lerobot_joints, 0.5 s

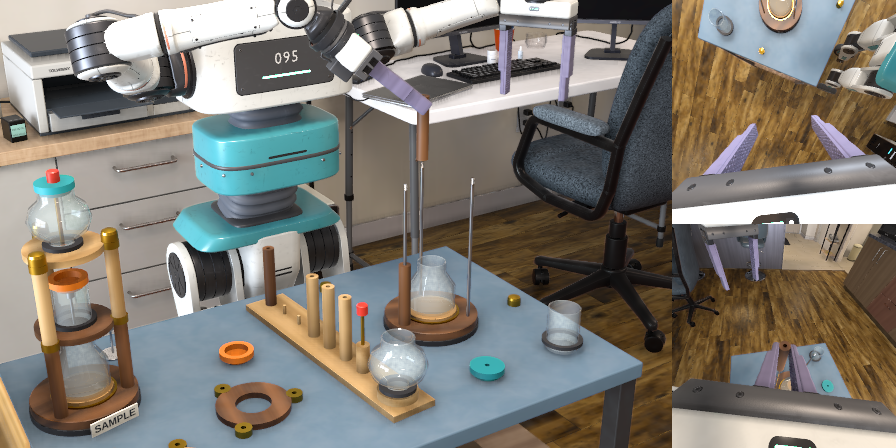R joints 113 32 -89 101 -67 49 -2, 477 75 370, 23 73 -64, 95 -30 0, 19. L joints 127 67 -98 98 -71 114 -26, 400 380 329, 0 0 -100, -87 -50 0, 100. Torso joints 392. Base. Camera 1709 -756 779, -81 44 -39, 49 87 -2
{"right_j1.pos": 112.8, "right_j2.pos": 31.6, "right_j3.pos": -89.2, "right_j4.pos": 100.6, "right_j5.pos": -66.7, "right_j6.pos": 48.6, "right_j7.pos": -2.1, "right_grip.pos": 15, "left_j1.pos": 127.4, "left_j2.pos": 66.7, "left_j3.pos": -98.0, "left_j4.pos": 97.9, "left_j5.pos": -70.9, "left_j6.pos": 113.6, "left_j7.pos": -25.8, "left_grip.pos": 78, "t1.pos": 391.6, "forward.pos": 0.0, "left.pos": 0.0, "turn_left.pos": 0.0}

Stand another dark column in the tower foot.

{"right_j1.pos": 112.0, "right_j2.pos": 31.7, "right_j3.pos": -89.9, "right_j4.pos": 101.5, "right_j5.pos": -67.9, "right_j6.pos": 47.4, "right_j7.pos": -1.7, "right_grip.pos": 8, "left_j1.pos": 127.4, "left_j2.pos": 66.7, "left_j3.pos": -98.0, "left_j4.pos": 97.9, "left_j5.pos": -70.9, "left_j6.pos": 113.6, "left_j7.pos": -25.8, "left_grip.pos": 78, "t1.pos": 391.6, "forward.pos": -0.2, "left.pos": 0.0, "turn_left.pos": 0.0}
